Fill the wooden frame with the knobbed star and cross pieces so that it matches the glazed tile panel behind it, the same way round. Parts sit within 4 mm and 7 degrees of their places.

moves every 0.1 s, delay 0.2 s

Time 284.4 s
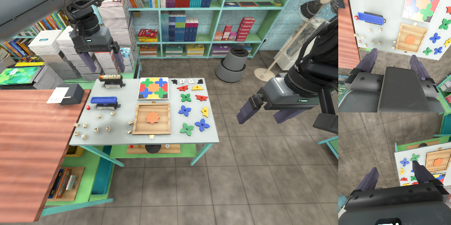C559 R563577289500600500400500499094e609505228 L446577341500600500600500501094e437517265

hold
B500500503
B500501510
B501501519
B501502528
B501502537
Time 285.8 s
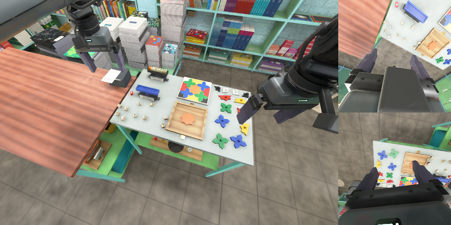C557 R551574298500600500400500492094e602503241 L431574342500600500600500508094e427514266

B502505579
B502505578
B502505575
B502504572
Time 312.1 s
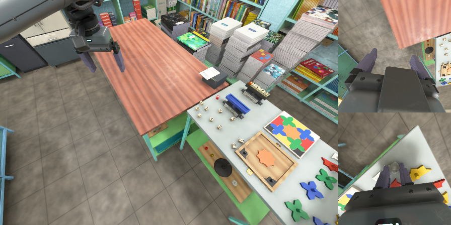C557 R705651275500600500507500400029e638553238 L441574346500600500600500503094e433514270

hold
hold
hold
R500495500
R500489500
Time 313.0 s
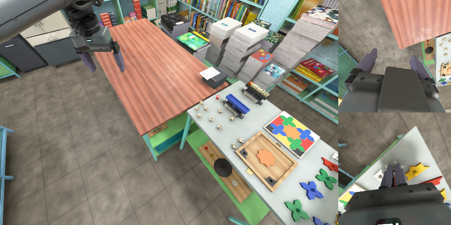C557 R705645276500600501505501400010e637548237 L441574346500600500600500503094e433514270

R471492511499517501500
R465498514500518500500
R463500515500518500500
R462500515500518501500
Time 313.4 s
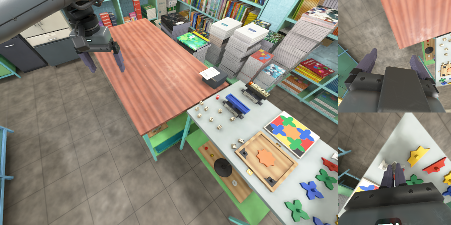C557 R694640280500600500482500402010e637542232 L441574346500600500600500503094e433514270

R462500516500518501500
R462500516500518500500
R462500515500518500500
R462500515500518501500
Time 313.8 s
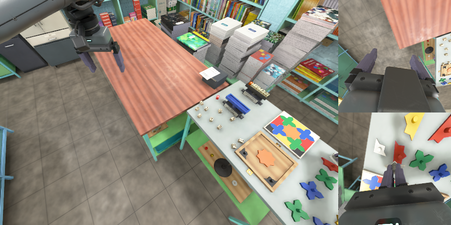C557 R677640286500600500455500411010e638540228 L441574346500600500600500503094e433514270

R463500515500518501500
R463500515500518500500
R462500515500518500500
R462501515500518501500
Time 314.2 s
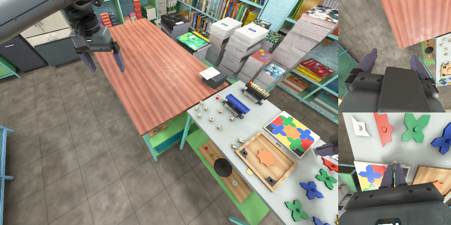C557 R660640293500600500432501426010e638542227 L441574346500600500600500503094e433514270

R463501516500518501500
R463500516500519501500
R462499515500519500500
R462500515500518500500
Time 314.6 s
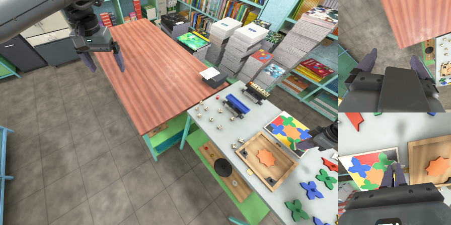C557 R643640300500600500414500448010e637542232 L441574346500600500600500503094e433514270

R462500516500518501500
R464500515500518501500
R467501514500518500500
R472503511500517500500
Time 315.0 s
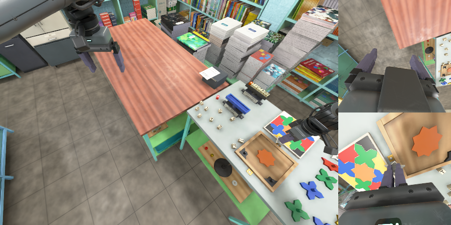C557 R626640306500600500403500474010e633540240 L441574346500600500600500503094e433514270

R482507507500514501500
R491512504501509501500
R496512502501504500500
R499510501
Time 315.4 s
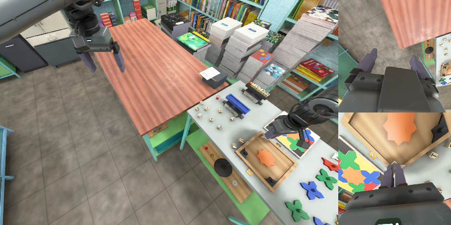C557 R616642310500600500400500497010e631540246 L441574346500600500600500503094e433514270

R500506500500500500500
hold
hold
hold
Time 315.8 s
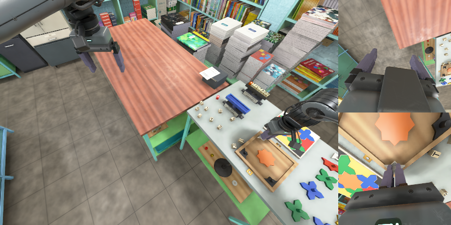C557 R615646311500600500400500499010e631541247 L441574346500600500600500503094e433514270

R500501500
R500502500
R500504501
R501505502
R501505502
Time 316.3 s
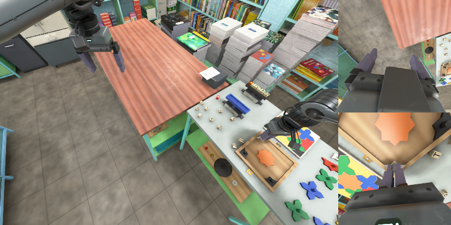C557 R615647311500600500400500499010e631541247 L441574346500600500600500503094e433514270

R500505501
hold
hold
hold
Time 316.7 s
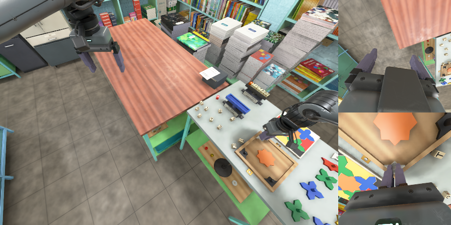C557 R615649311500600500400500499010e630542248 L441574346500600500600500503094e433514270

R500500501500500500518
hold
hold
hold
hold
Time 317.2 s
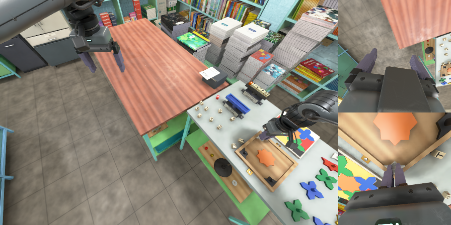C557 R615649311500600500400500499010e630542248 L441574346500600500600500503094e433514270

hold
R500500499
hold
hold
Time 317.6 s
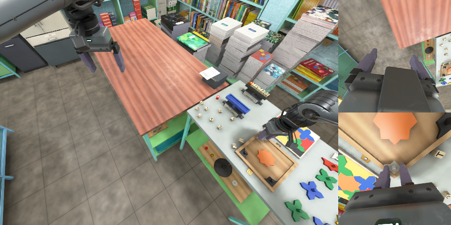C557 R615649311500600500400500499028e630542248 L441574346500600500600500503094e433514270

R500496500
R501491500
R504488499500497500500
R510487497500493500500
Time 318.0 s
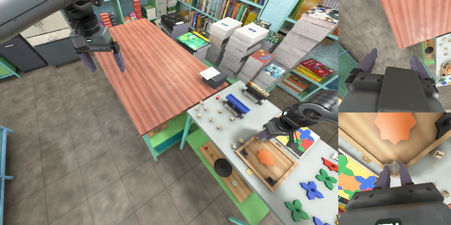C557 R616647311500600500400500499028e630541248 L441574346500600500600500503094e433514270

R522491493500488500500
R534496490500484500500
R543499487500483500500
R549500485500483500500
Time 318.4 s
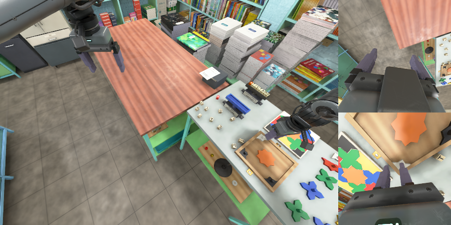C557 R623643309500600500401500485028e632540244 L441574346500600500600500503094e433514270

R551500484500482500500
R551500485500482499500
R551500485500482499500
R552500485500482499500
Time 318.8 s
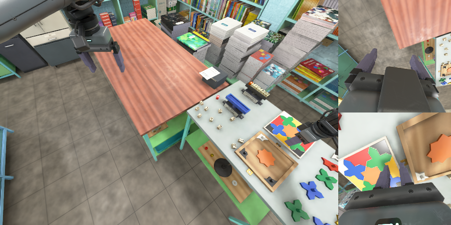C557 R644643303499600500409499459028e636542236 L441574346500600500600500503094e433514270

R552500484500482499500
R552500485500482500500
R551500485500482500500
R550500485500481499500
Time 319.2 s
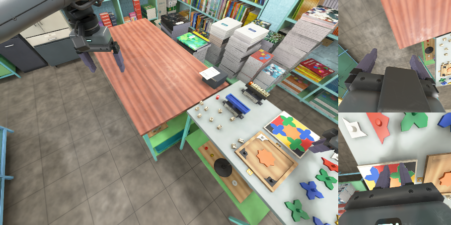C557 R668643296500600501423500436028e637543234 L441574346500600500600500503094e433514270

R547500486500482499500
R542500488500483499500
R530502491500485499500
R518504495500489499500
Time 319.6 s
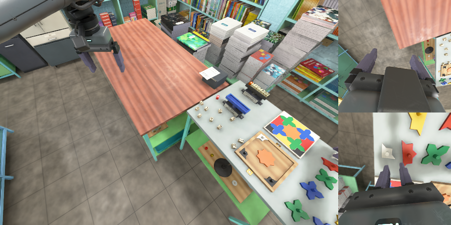C557 R692643290500600500447500415028e635547241 L441574346500600500600500503094e433514270

R508506498500494500500
R502506499
R500504500
hold
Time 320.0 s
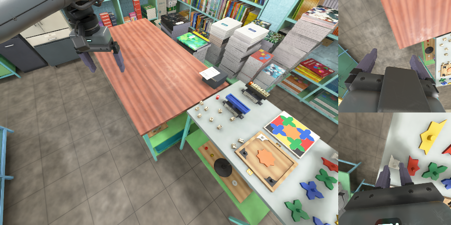C557 R697645288500600500456500410028e635550244 L441574346500600500600500503094e433514270

hold
hold
R500505500
R500510500
R500511500
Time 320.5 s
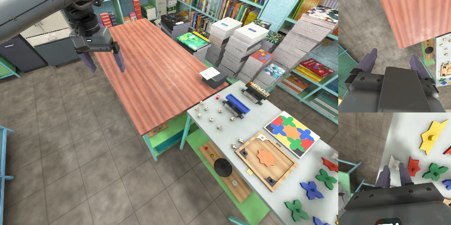C557 R697646288500600500456500410028e635550244 L441574346500600500600500503094e433514270

R500510500
R500506500
hold
hold
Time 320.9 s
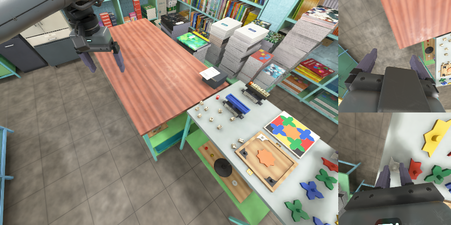C557 R697650288500600500456500410028e635553244 L441574346500600500600500503094e433514270

R500500500500500500472
hold
hold
hold
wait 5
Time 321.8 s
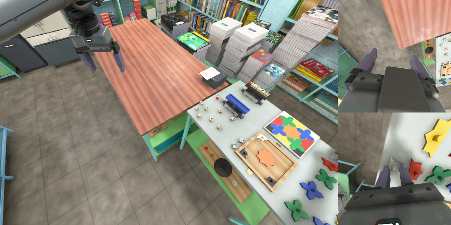C557 R697651288500600500456500410020e635553244 L441574346500600500600500503094e433514270

hold
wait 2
R500495500
R500489500
R499483500500502500500
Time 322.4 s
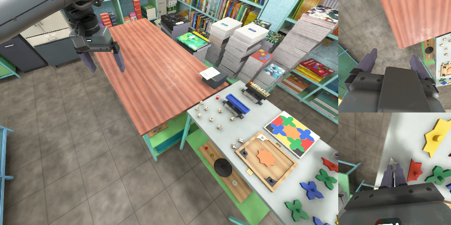C557 R697650288500600500456500410011e635552244 L441574346500600500600500503094e433514270

R497481500500504500500
R492482500500509500500
R486486498499515500500
R480493497499517500500
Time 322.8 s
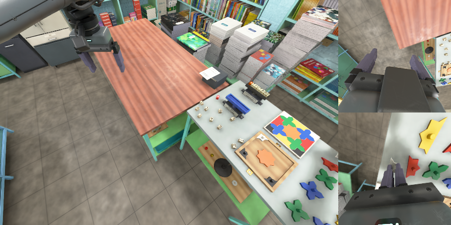C557 R696644288500600501453500412011e635549243 L441574346500600500600500503094e433514270

R476498498500517500500
R474500498500518501500
R473500498500518501500
R473500498500518500500
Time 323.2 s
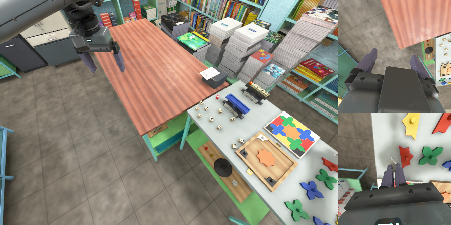C557 R688640288501600500433501426011e637544235 L441574346500600500600500503094e433514270

R474500498500517500500
R474500498500517501500
R474500498500518501500e503502485
R473500498500518500500
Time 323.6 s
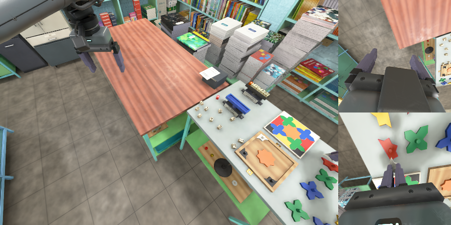C557 R676640287500600500415501447011e640545225 L441574346500600500600500503094e433514270

R473500498500517500500e501498489
R474500498499518501500e500496491
R475500497499518501500e500497493
R473500497500518500500
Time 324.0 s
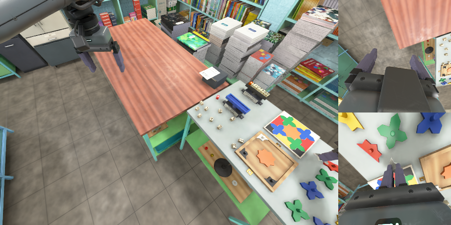C557 R662640285500600500403501475011e641545218 L441574346500600500600500503094e433514270

R473500498500518500500
R474500498500518501500
R475500498500518500500e499496496
R474500498500517500500e497490500
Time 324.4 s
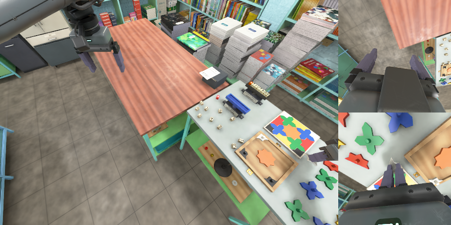C557 R651640284500600500400500503011e642546215 L441574346500600500600500503094e433514270

R474501498500517501500
R477501498500518501500
R481502498500517500500
R487507499500513500500
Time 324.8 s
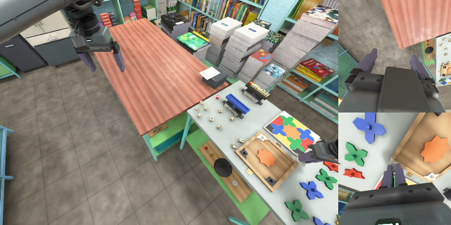C557 R639640283500600500405500530011e641544214 L441574346500600500600500503094e433514270

R493513500500509500500
R497513500500505500500
R499510500
R500505500
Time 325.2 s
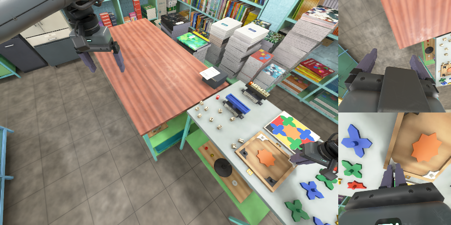C557 R634643283500600500411500546011e642547215 L441574346500600500600500503094e433514270

hold
hold
R501501500
R501503500
R501505500
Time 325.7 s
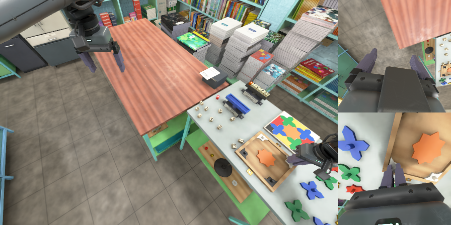C557 R634646282500600500412500547011e642549215 L441574346500600500600500503094e433514270

R501506500
R502505500
R502504500
R501503500
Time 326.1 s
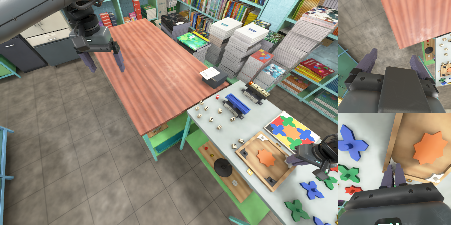C557 R635648283500600500412500547011e643550215 L441574346500600500600500503094e433514270

hold
hold
R500500500500500500518
hold
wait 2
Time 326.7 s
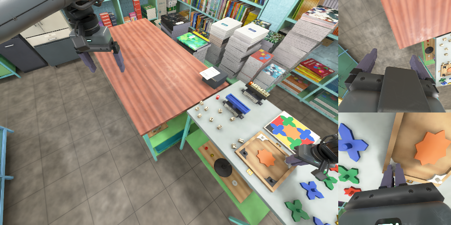C557 R635649283500600500412500547011e643551215 L441574346500600500600500503094e433514270

hold
hold
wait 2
R500496500
R501491500
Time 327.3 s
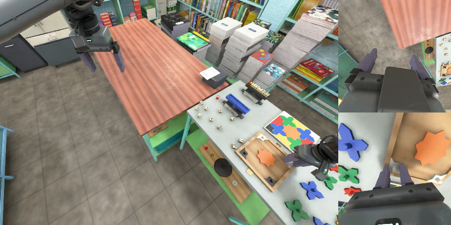C557 R635649283500600500412500547029e643551215 L441574346500600500600500503094e433514270

R504487499500498500500
R508487499500495500500
R518491499500492500500
R528496498500489500500
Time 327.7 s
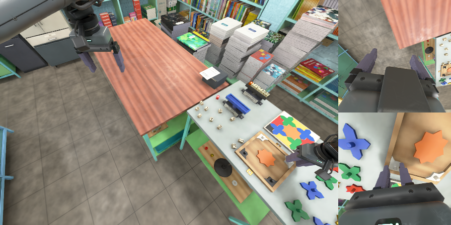C557 R636646282500600500411500546029e642548215 L441574346500600500600500503094e433514270

R536499496500488500500
R542500496500488500500
R544500496500488500500e498495505
R544500496500488500500
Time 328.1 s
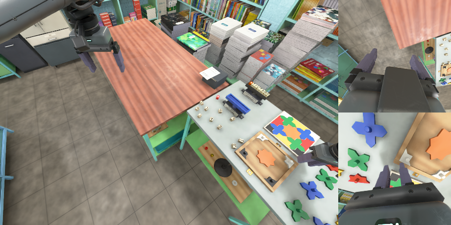C557 R650643281500600500404500530029e641544214 L441574346500600500600500503094e433514270

R543500496500488500500
R542500497500488499500
R540500497500488499500
R535500497500489500500
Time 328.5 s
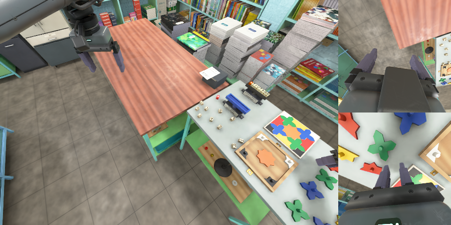C557 R667643280499600500401499514029e641544217 L441574346500600500600500503094e433514270

R526502498500490499500
R515504499500492499500
R507506499
R502506500
